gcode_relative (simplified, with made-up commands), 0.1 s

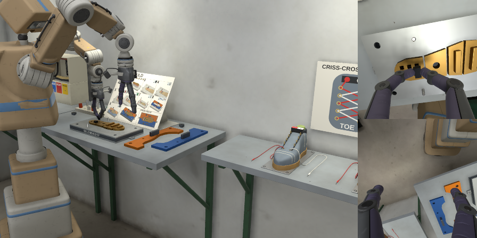R 327 -345 255, 0 0 -100, 0 100 0, 126, tips 0 -74 146, 0 74 147. L 368 205 74, 0 0 -100, 29 -96 0, 9, tips 0 13 144, 0 -12 144. Base. Camera -139 -1639 593, 45 85 -28, 88 -47 0

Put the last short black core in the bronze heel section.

T2 G91 G1 X0.0 Y0.3 Z0.7 A0.0 B-1.1 C-0.1 S0.0
